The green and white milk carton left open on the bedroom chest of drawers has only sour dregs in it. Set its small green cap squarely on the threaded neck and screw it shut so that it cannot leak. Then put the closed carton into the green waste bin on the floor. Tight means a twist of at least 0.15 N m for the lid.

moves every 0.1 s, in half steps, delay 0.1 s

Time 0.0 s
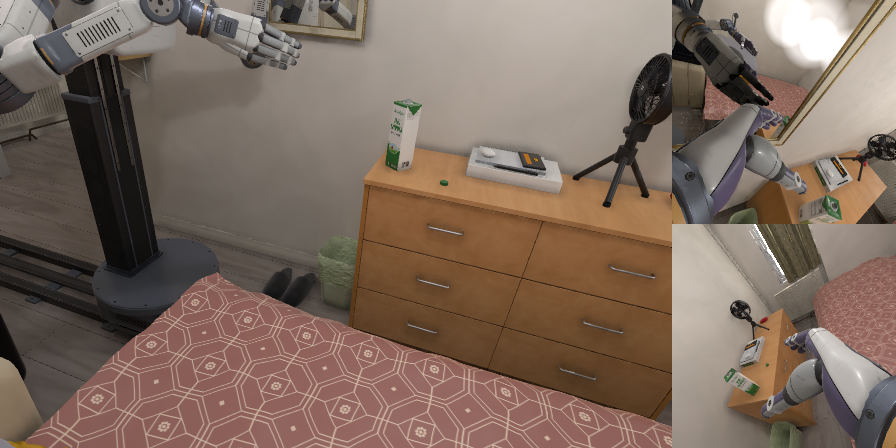C530 R467525481553537577581504442096t515488623i521606624m504606625r487607622l472604602e350542436 L492498645582544463458502409096t515512623i521394624m504394625r487393622l472396602e420554665

hold
R500502500 L500502500
R500508500e500508500 L500508500e500508500
R500516500e500516500 L500516500e500516500
R500524500e500524500 L500524500e502524500
R500530500e500530500 L500530500e502530500
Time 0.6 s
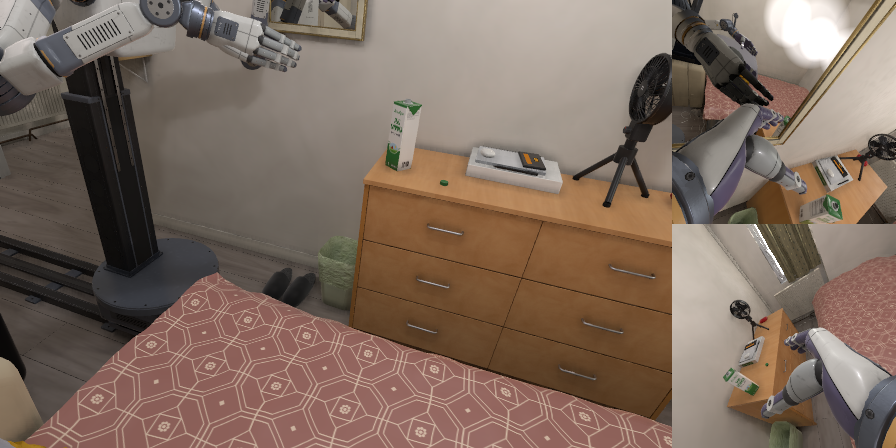C530 R467527481553537577581504442096t515488623i521606624m504606625r487607622l472604602e350544436 L492500645582544463458502409096t515512623i521394624m504394625r487393622l472396602e420556665

R500538500e500538500 L500538500e500538500
R500544500e500544500 L500544500e498544500
R500550500e498546500 L500552500e496550499
R500554500e498550500 L500556500e493554497
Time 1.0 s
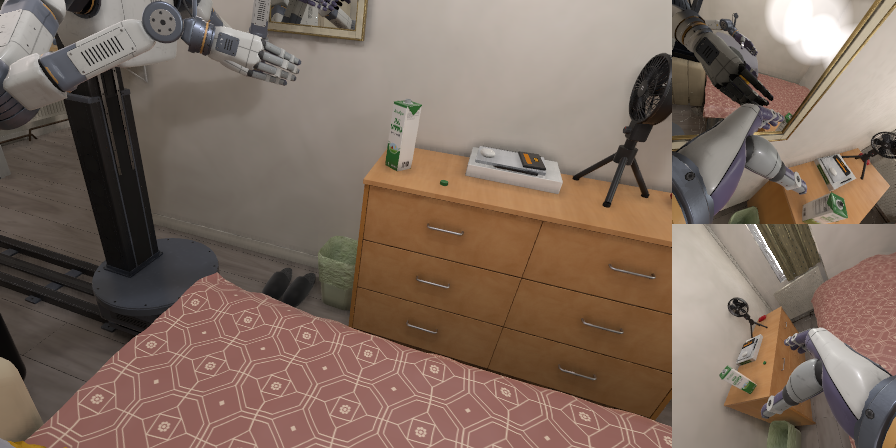C530 R467534481553537577581504442096t515488623i521606624m504606625r487607622l472604602e349551436 L492507645582544463458502409096t515512623i521394624m504394625r487393622l472396602e420563665

R500556500e498550500 L500554500e495554497
R500550500e500548500 L500548500e500548498
R500546500e500546500 L500544500e502546500
R500544500e500546500 L500544500e500544500
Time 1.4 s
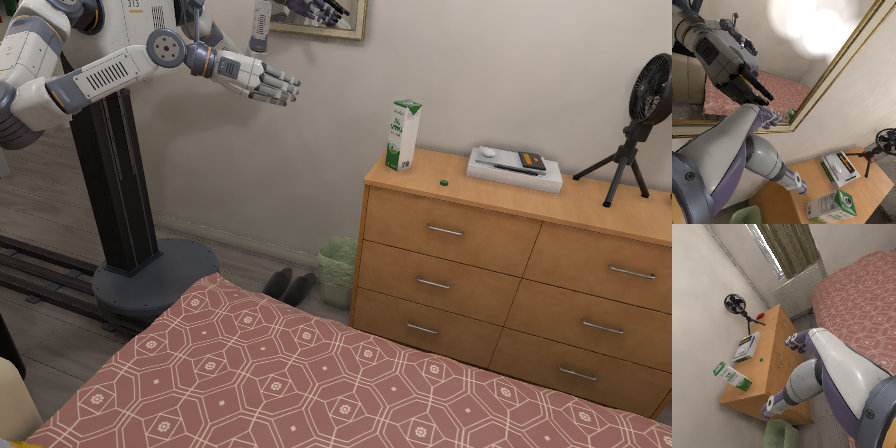C530 R467545481553537577581504442096t515488623i521606624m504606625r487607622l472604602e349561436 L492518645582544463458502409096t515512623i521394624m504394625r487393622l472396602e419574664

R500544500e500546500 L500546500e498544500
R500546500e500546500 L500548500e498546500
R500546500e500546500 L500546500e502546500
R500546500e500546500 L500544500e502544500
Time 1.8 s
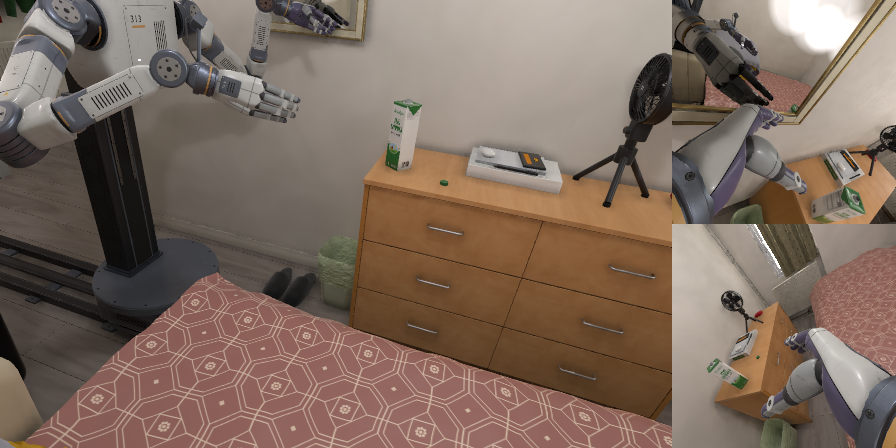C530 R467555481553537577581504442096t515488623i521606624m504606625r487607622l472604602e349572436 L492528645582544463458502409096t515512623i521394624m504394625r487393622l472396602e419585664

R500544500e500544500 L502544500e502544500
R500546500e500546500 L500546500e498546500
R500544500e500544500 L500546500e500544500
R500544500e500546500 L500544500e500544500
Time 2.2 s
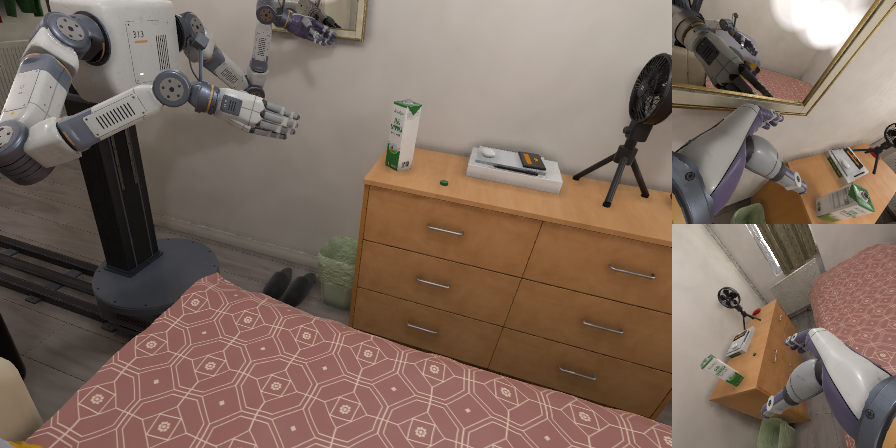C530 R467564481553537577581504442096t515488623i521606624m504606625r487607622l472604602e349581436 L492537645582544463458502409096t515512623i521394624m504394625r487393622l472396602e419594664

R500544500e500544500 L500544500e502542500
R500544500e500544500 L500542500e502542502
R500546500e500544500 L500546500e500546500
R500544500e500544500 L500544500e500544500
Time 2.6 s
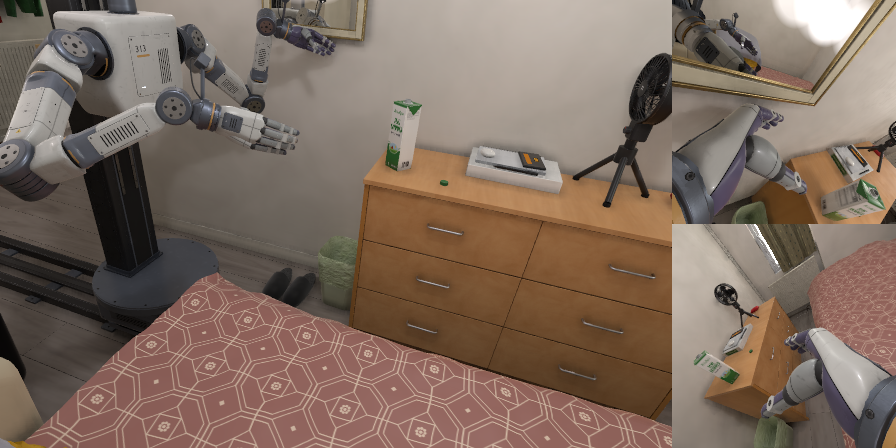C530 R467572481553537577581504442096t515488623i521606624m504606625r487607622l472604602e349588436 L492545645582544463458502409096t515512623i521394624m504394625r487393622l472396602e419601664

R500544500e500544500 L500546500e500546500
R500544500e500544500 L500544500e500544500
R500546500e500546500 L500546500e500544500
R500548500e500546500 L500546500e500546500
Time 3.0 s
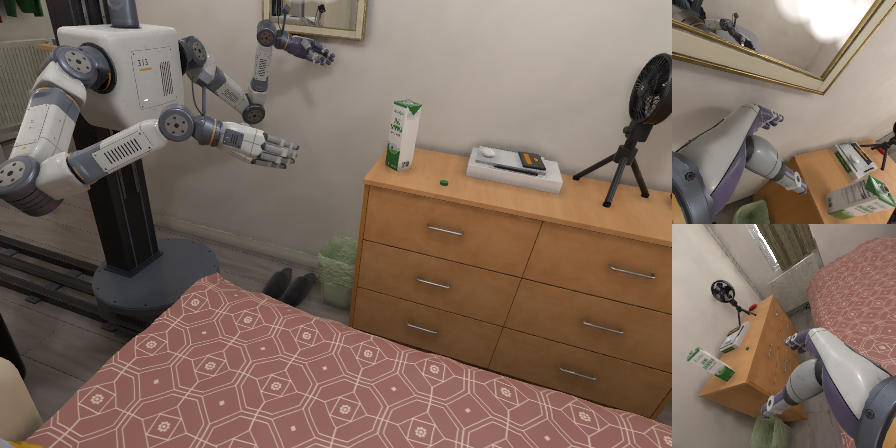C530 R467580481553537577581504442096t515488623i521606624m504606625r487607622l472604602e349596436 L492554645582544463458502409096t515512623i521394624m504394625r487393622l472396602e419610664

R500546500e500546500 L500546500e500546500
R500544500e502544500 L500544500e502544502
R500544500e500546500 L500544500e500544502
R500544500e500546500 L500544500e500544500
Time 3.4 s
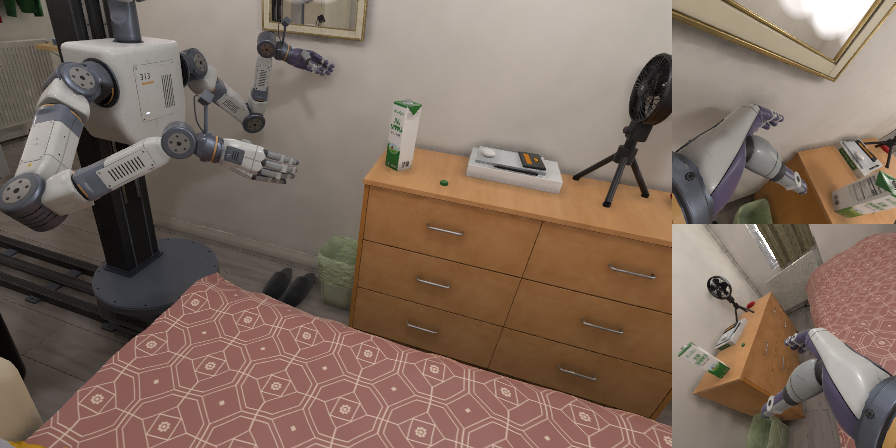C530 R467590481553537577581504442096t515488623i521606624m504606625r487607622l472604602e349606436 L492563645582544463458502409096t515512623i521394624m504394625r487393622l472396602e419619664

R500544500e500544500 L500544500e500544500
R500542500e500544500 L500544500e500544500
R500546500e500544500 L500546500e500546500
R500546500e500546500 L500546500e500546500
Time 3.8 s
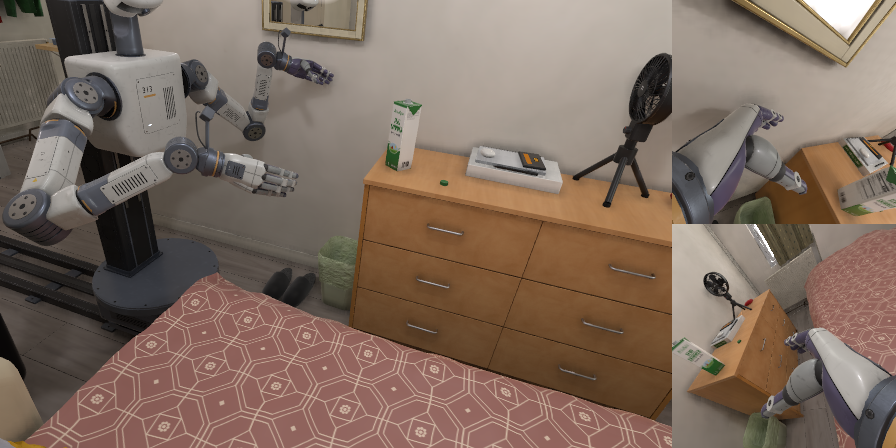C530 R467598481553537577581504442096t515488623i521606624m504606625r487607622l472604602e349614436 L492572645582544463458502409096t515512623i521394624m504394625r487393622l472396602e419627664

R500546500e500546500 L500544500e500544500
R500544500e500544500 L500544500e500544500
R500540500e502542500 L500540500e502540502
R500534500e504540499 L500534500e507534505
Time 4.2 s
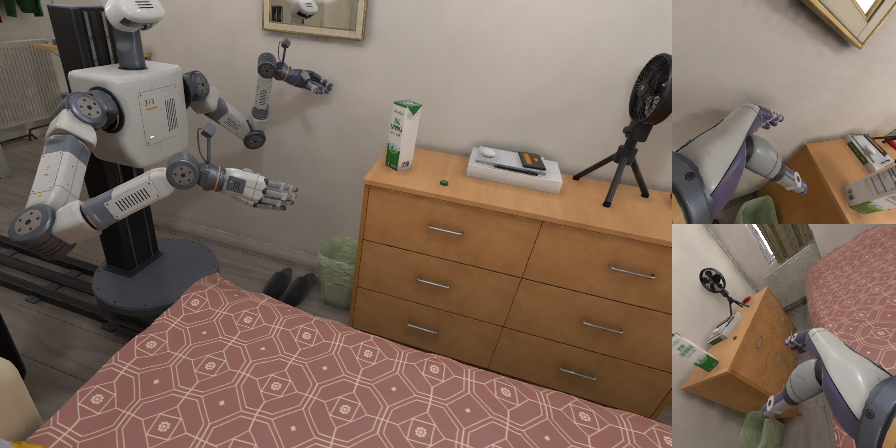C530 R467609481553537577581504442096t515488623i521606624m504606625r487607622l472604602e349626436 L492582645582544463458502409096t515512623i521394624m504394625r487393622l472396602e419639664

R500524500e504534499 L500526500e509526504
R500518500e502522500 L500518500e507518503
L500510500
R500504500
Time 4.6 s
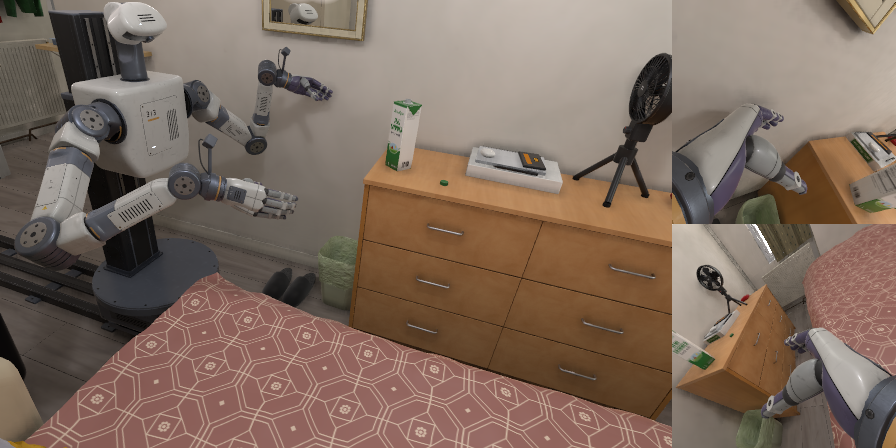C530 R467613481553537577581504442096t515488623i521606624m504606625r487607622l472604602e350630436 L492586645582544463458502409096t515512623i521394624m504394625r487393622l472396602e420642665

L500502500
hold
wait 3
Ri501500500r500489501l500498501
Ri502500500m501500500r500458494l502476507
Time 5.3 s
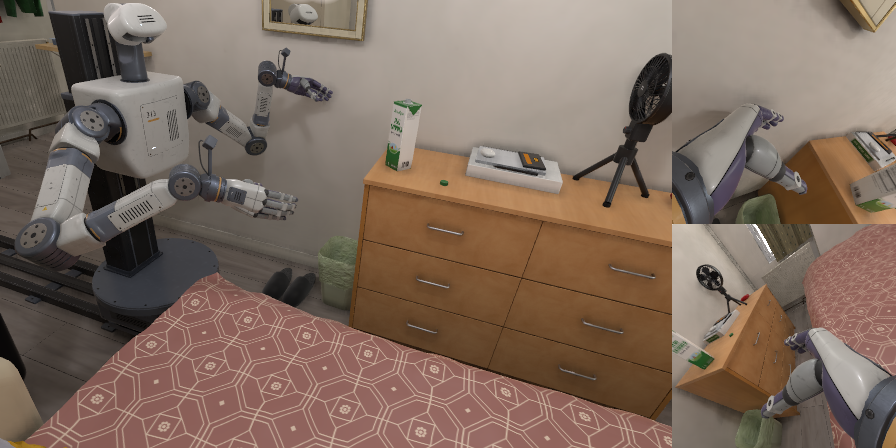C530 R467613481553537577581504442096t515488623i521606624m504606625r487607622l472604602e350630436 L492587645582544463458502409096t515512623i521394624m504394625r487393622l472396602e420642665

Ri502500500m502500500r502437467l506446496
Rm502500500r503449447l507439468
Rr502477457l505461455
Rl501489465
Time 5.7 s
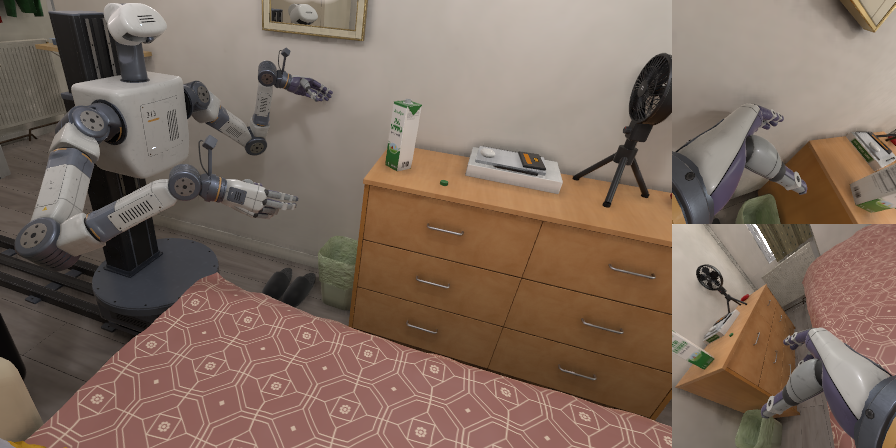C530 R467613481553537577581504442096t515488623i523605624m506606625r489543590l477550598e350630436 L492587645582544463458502409096t515512623i521394624m504394625r487393622l472396602e420642665

Rr500500496l500500486
Rr500500498l501500497
R500500500502500500500r500500498l501500498
R500494502506500499500r500500498
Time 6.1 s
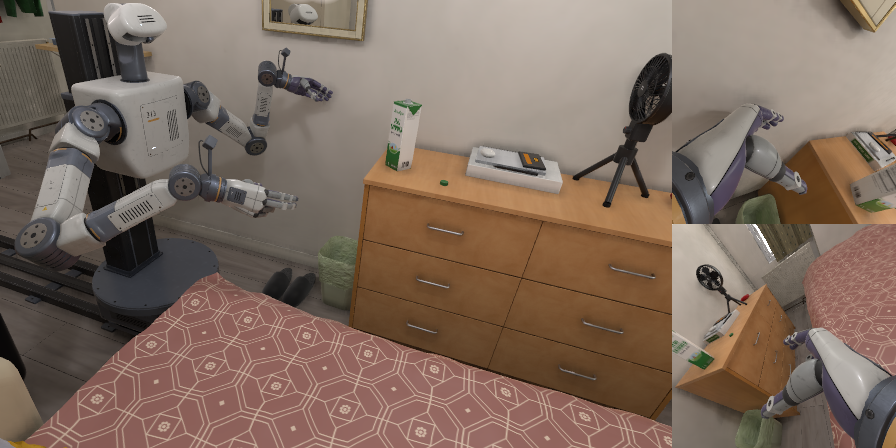C530 R467613481553537577581504442096t515488623i523606624m506606625r490539570l479538563e350630436 L492587645582544463458502409096t515512623i521394624m504394625r487393622l472396602e420643665

R501486504516500499500r500500498e500498498
R501474506528500498500r500500498l500500498e499494496
R501462506541500500500e496490493
R499450504553500499500e494488493
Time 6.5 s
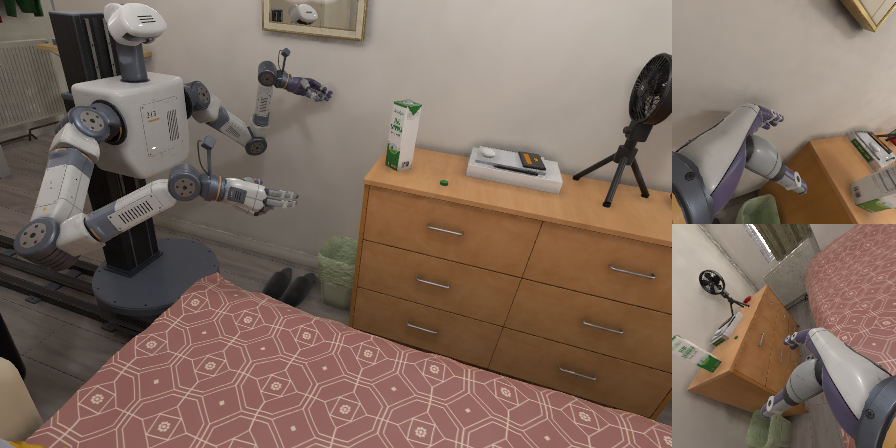C530 R467610482553528580581509443096t515488623i523606624m506606625r490539568l479538561e349630435 L492587645582544463458502409096t515512623i521394624m504394625r487393622l472396602e420643665

R498440500565500499500r500501499l500501499e492486491
R498430492578500500500e492486491
R498418482588500502500e494484491
R498410470598498502500e492482489
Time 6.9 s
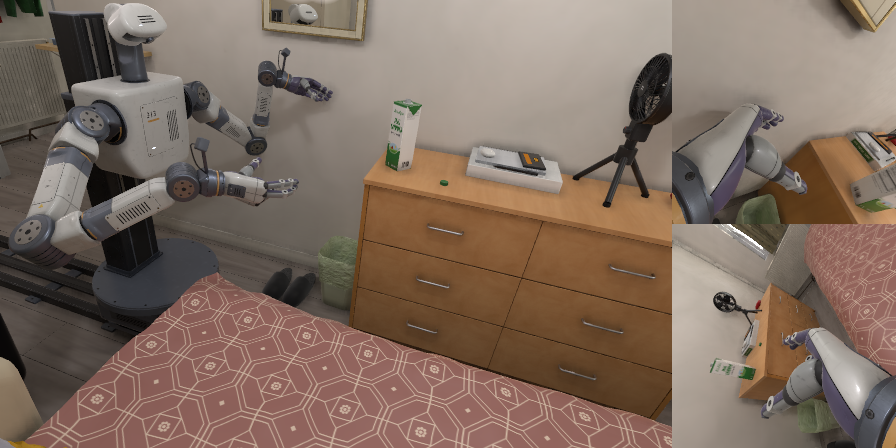C530 R467597482553492584582532452096t515488623i523606624m506606625r490540566l479539559e348627434 L492587645582544463458502409096t515512623i521394624m504394625r487393622l472396602e420643665

R496406454607496502500e489478488
R495408436615494502500e487478488
R493410416623494503500e485478489
R491416400631492503500
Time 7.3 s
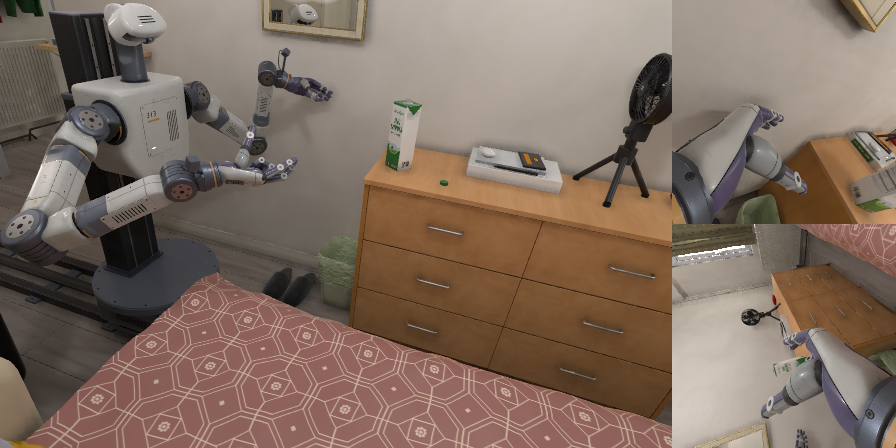C530 R467577473552439560581557487096t515488623i523606624m506606625r490540566l479539559e347623432 L492587645582544463458502409096t515512623i521394624m504394625r487393622l472396602e420643665

R492428383635490502500
R489446369638490497500
R485464360640490493500e486478491
R482484357641490489500e484476491
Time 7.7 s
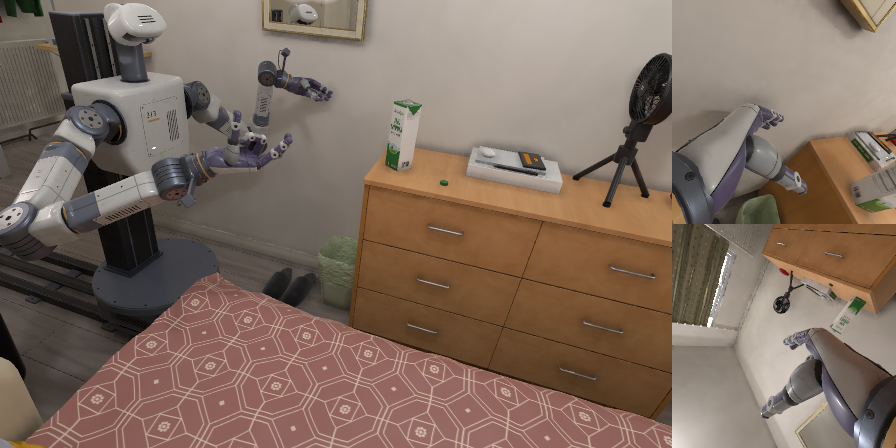C530 R465561447551415491580544542096t515488623i523606624m506606625r490540566l479539559e344618429 L492587645582544463458502409096t515512623i521394624m504394625r487393622l472396602e420643665

R478502357638492483500e484474491
R473520363634496478500e484474491
R469534372632498474500e486476493
R467546384624502470500e484478493
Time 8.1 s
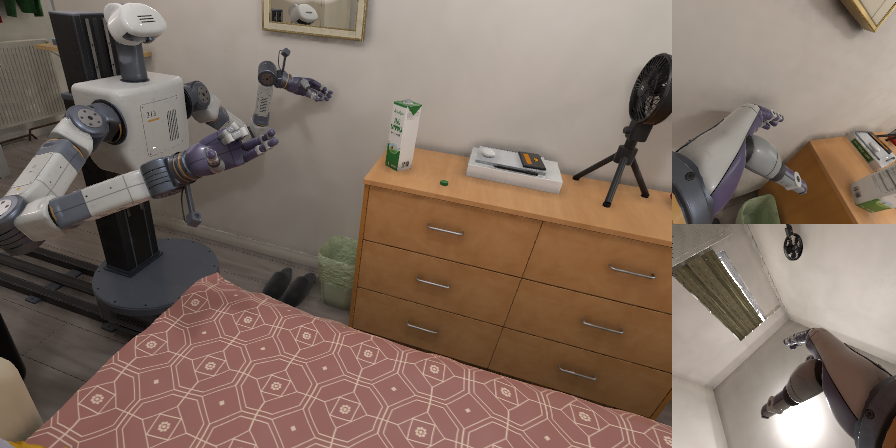C530 R460562416547452426578482560096t515488623i523606624m506606625r490540566l479539559e341613427 L492587645582544463458502409096t515512623i521394624m504394625r487393622l472396602e420643665

R462552398618508467500e487478495
R461560412610512467500e487478495
R458560427601516466500e485478495
R459558441589520467500e489482496
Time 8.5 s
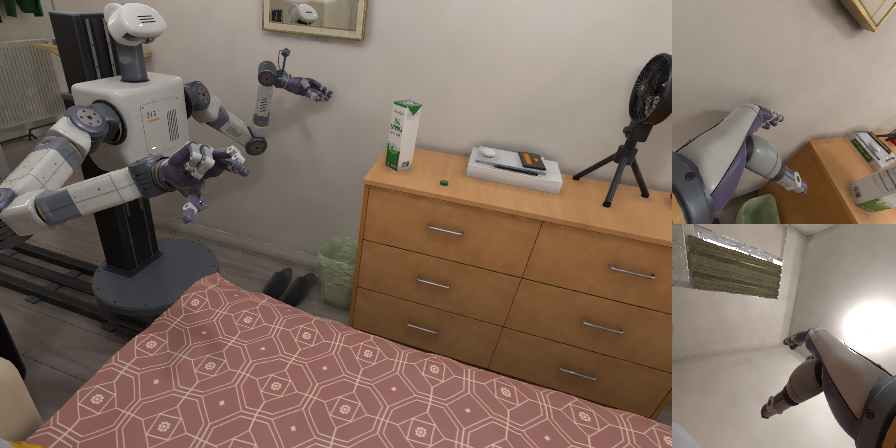C530 R453574394540514409568430519096t515488623i523606624m506606625r490540566l479539559e337609426 L492587645582544463458502409096t515512623i521394624m504394625r487393622l472396602e420643665

R460554453579522469500e493486497
R464550463568522473500e491488498
R468544472557520478500e491488498
R471536479547518480500e496492499
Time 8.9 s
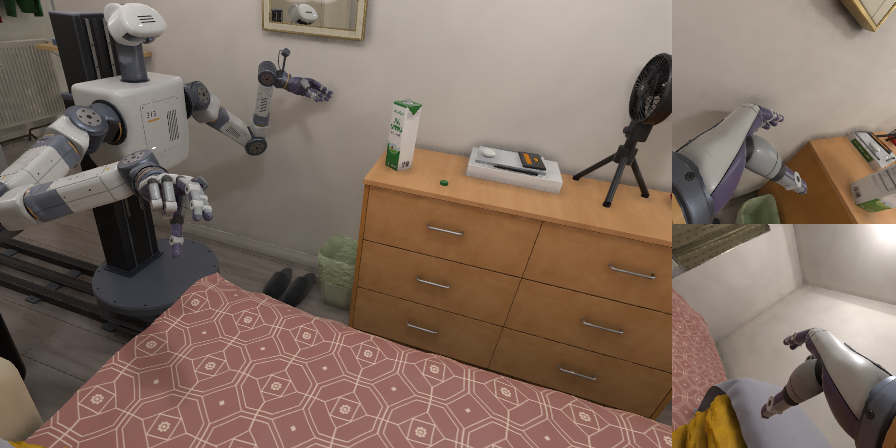C530 R445587385536554424550420467096t515488623i523606624m506606625r490540566l479539559e335606426 L492587645582544463458502409096t515512623i521394624m504394625r487393622l472396602e420643665

R475528487537516484500e496494499
R482520492527512490500e496492499
R489512494515508495500
hold
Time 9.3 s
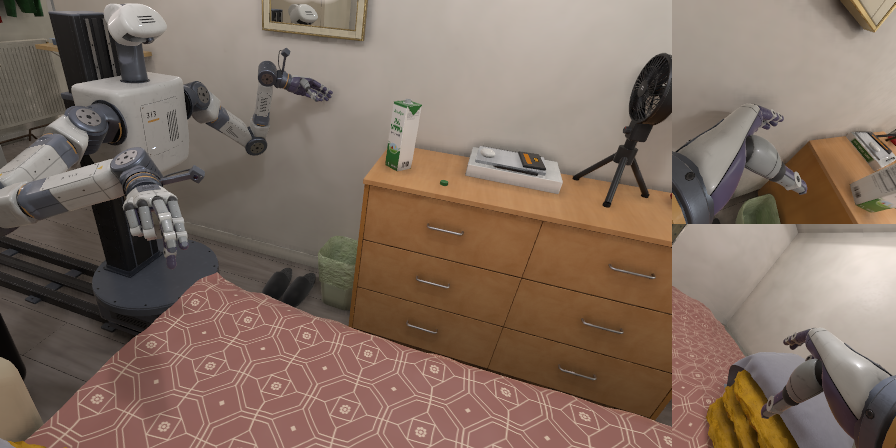C530 R440594382535569437537428441096t515488623i523606624m506606625r490540566l479539559e333604425 L492587645582544463458502409096t515512623i521394624m504394625r487393622l472396602e420643665

R500502500502502500500
hold
hold
hold
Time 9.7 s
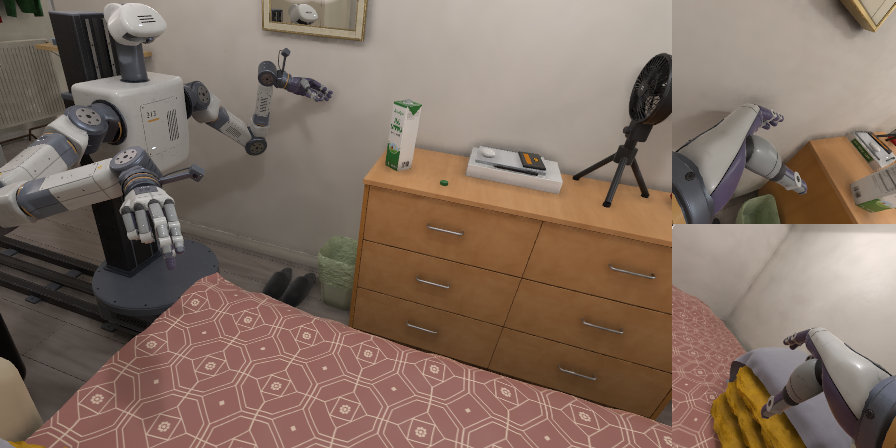C530 R439595382535571438535429438096t515488623i523606624m506606625r490540566l479539559e334604425 L492587645582544463458502409096t515512623i521394624m504394625r487393622l472396602e420643665

Rt500509501i500487501m500491500 L518498488500506502500t500496501i500505501m500505500r500505500l500503502
Rt500512501i500485501m500488500 L537494474502512502500
Rt500513501i501487500m500488500 L564490456503518504500i500505501m500505500r500505500l500503502
Rt500512500i501489500m500488500 L580488444503524505500t500495501m500501500r500503500l500502501
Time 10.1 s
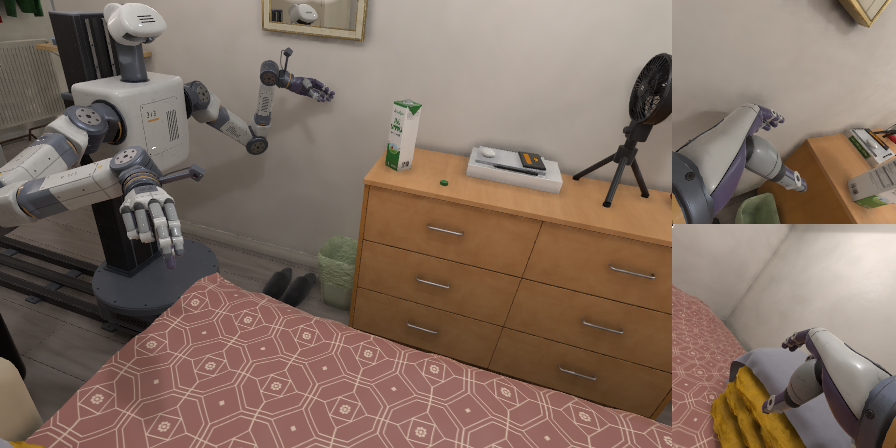C530 R439595382535571438535429438086t515496624i523594626m506599625r490540566l479539559e334604425 L495586642580545460455502411096t515509624i521399625m504398625r488397622l472398604e422641664

Rt500513500i500488500m500488500 L597486435503528505500t500488502i500506501m500502500l500502501
Rt500512500i500489500m500488500 L602486430505530505500t500495501i500502500
Rt500505500i500495500m500490500 L605484427505532505500t500492501i500504500m500504500
Rt500504500i500497500m500495500 L607484424503532505500t500506499i500497499m500501500
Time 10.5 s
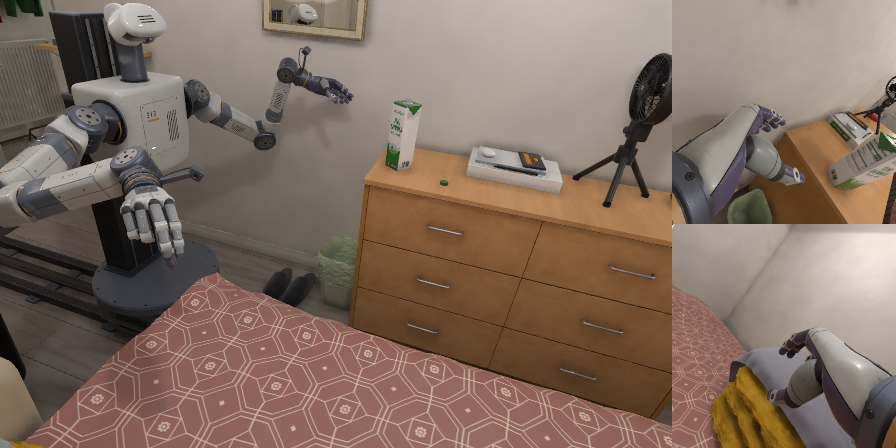C530 R439595382535571438535429438053t515512624i524579625m506582625r490540566l479539559e334604425 L515584628568550447438502422083t515500626i521404626m504400625r488400622l472400605e436632659

Rt500503500i500499500m500497500 L607484426503532505500
Rt500503500 L605486425503532505500
Rt500506499i500496499m500495499r500500499 L596490431505528505500m500499500
Rt500501500i500499500m500499500r500500499 L583496436503522504500
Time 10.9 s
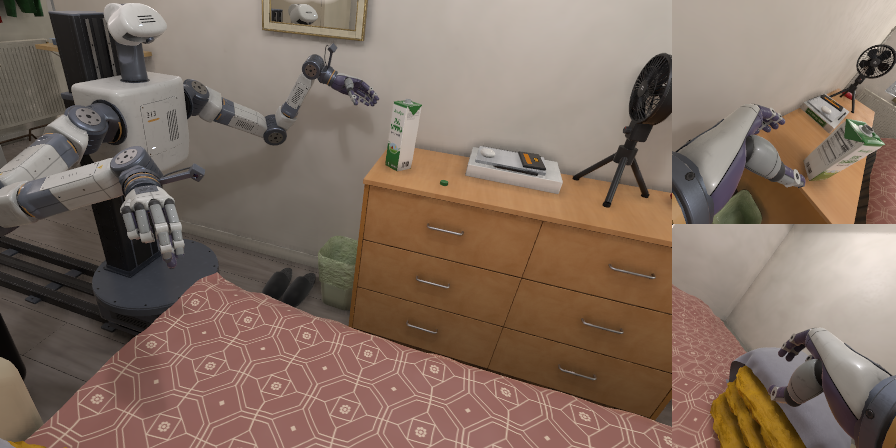C530 R439595382534571438535429438048t515515624i524577625m506578625r490540566l479539559e334604425 L533581615555554436424501435089t515505625i521401625m504401625r488400622l472400605e445624651

Ri500501500r501500500 L562510444502512502500e528476459
Rr500500501 L547522449500506500500
L532528459
L522524469
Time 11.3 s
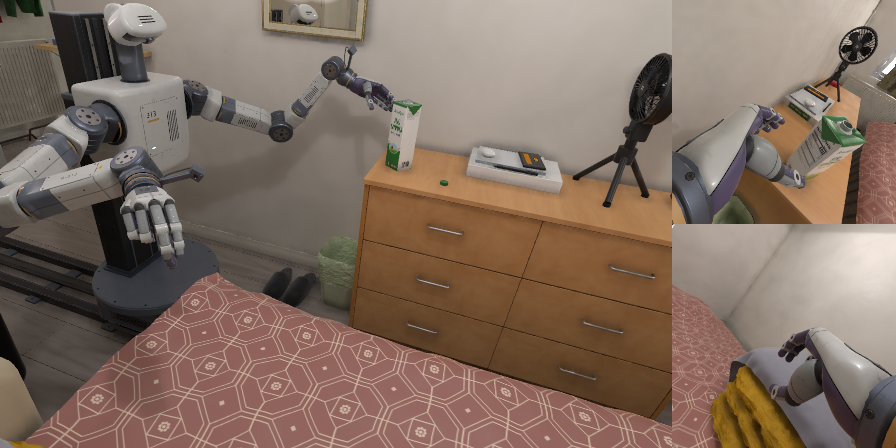C530 R439595382535571438535429438046t515516624i524577625m506577625r490540566l479539559e334604425 L547584602546556431417500444090t515506625i521401625m504401625r488400622l472400605e452619641

L511514483
hold
hold
L511512485
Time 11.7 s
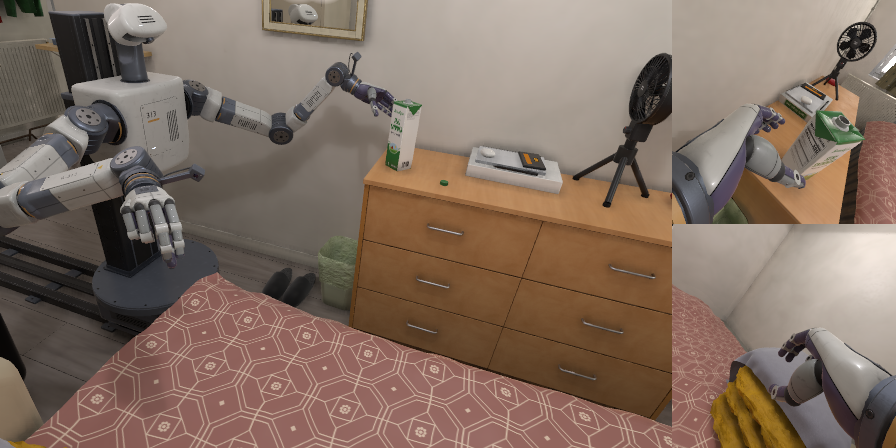C530 R439595382535571438535429438046t515516624i524577625m506577625r490540566l479539559e334604425 L549586599546556431417500444090t515506625i521401625m504401625r488400622l472400605e452620640

L524526470
L535540454
L540544447
L539544445
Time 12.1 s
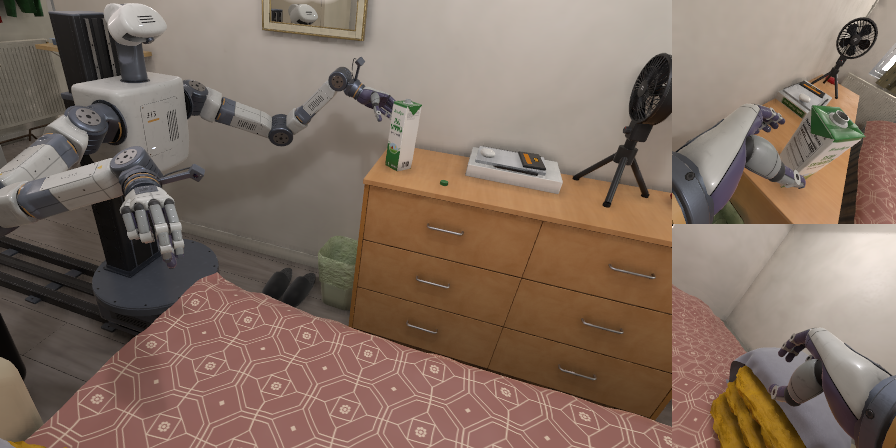C530 R439595382535571438535429438046t515516624i524577625m506577625r490540566l479539559e334604425 L553590594546556431417500444090t515506625i521401625m504401625r488400622l472400605e453621636

L538544445
L529536455
L520526467
L511512483
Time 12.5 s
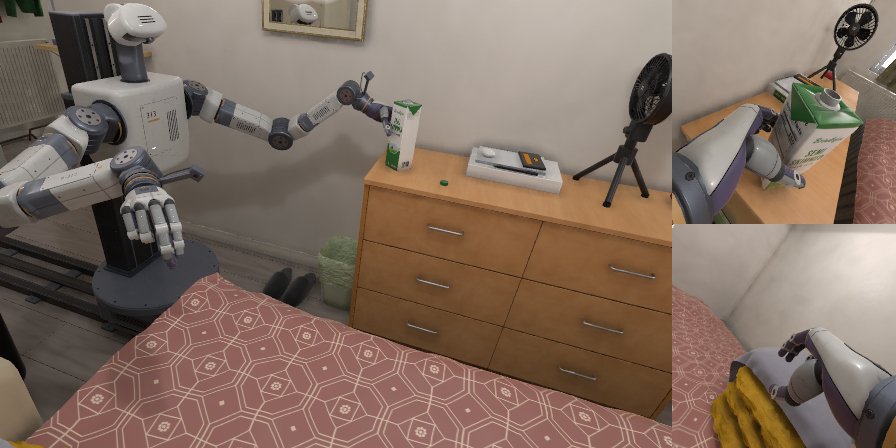C530 R439595382535571438535429438046t515516624i524577625m506577625r490540566l479539559e334604425 L561599583546556431417500444090t515506625i521401625m504401625r488400622l472400605e455621627

hold
hold
hold
Lt500496500i500506500m500505500r500505500l500501501
hold
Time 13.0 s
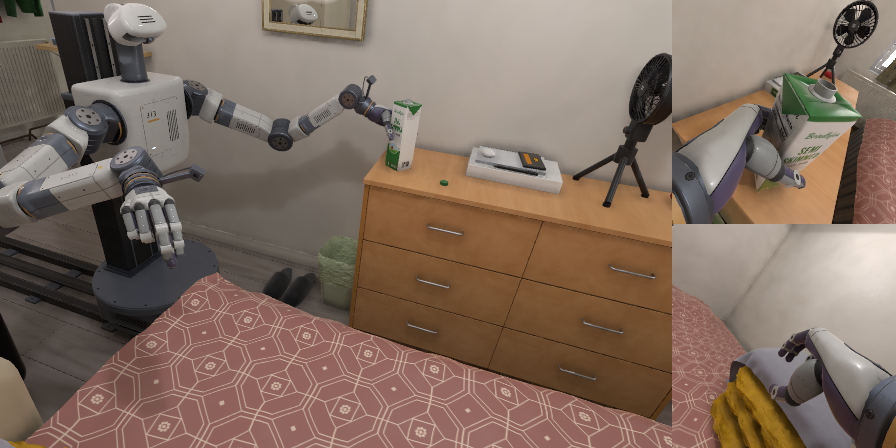C530 R439595382535571438535429438046t515516624i524577625m506577625r490540566l479539559e334604425 L562600581546556431417500444090t515506625i521401625m504401625r488400622l472400605e455621626

Li500506500m500505500r500505500l501503501
Lt500497500i500506500m500505500r500505500l501505502
Lt500497500i500506500m500505500r500505500l500505502
Lt500497500i500506500m500505500r500505500l499506502
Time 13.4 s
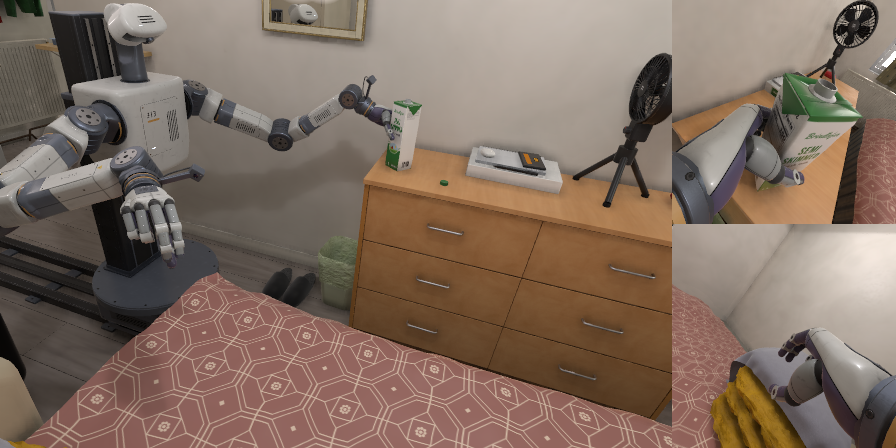C530 R439595382535571438535429438046t515516624i524577625m506577625r490540566l479539559e334604425 L562600582546556431417500444075t515500625i521411625m504409625r488408622l473409608e455621626

Lt500497499i500506500m500505500r500505500l499506501
Lt500497499i500506500m500505500r500505500l500503500
Lt500496500i500506500m500505500r500505500l500499499
Lt500499500i500500501m500505500r500505500l499497498
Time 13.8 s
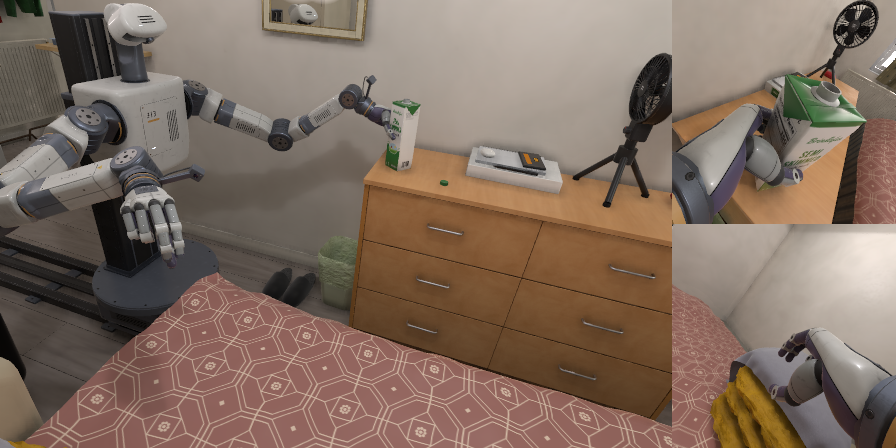C530 R439595382535571438535429438046t515516624i524577625m506577625r490540566l479539559e334604425 L562600582546556431417500444067t515497624i521416625m504414625r488414622l473417611e455621626

Li500499500m500505500r500505500l499497498
Lt500494501i500503500m500501500r500501500l499501498
Lt500481500i500509499m500502499r500501500l499502498
Lt501470498i500514499m500505499r500503500
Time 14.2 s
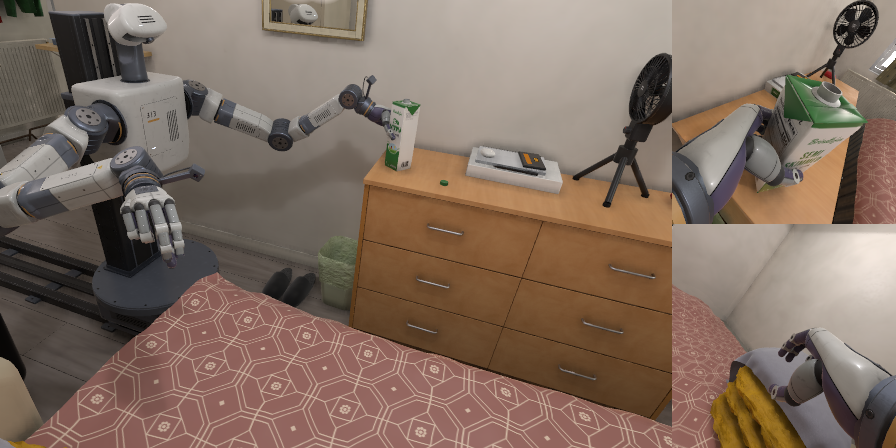C530 R439595382535571438535429438046t515516624i524577625m506577625r490540566l479539559e334604425 L562600582546556431417500444065t515497624i521417625m504416625r488416622l473419611e455621626

Lt501468496i499516498m500508498
Li499517498m500509499l500501500
Lr500505500
Li500518498
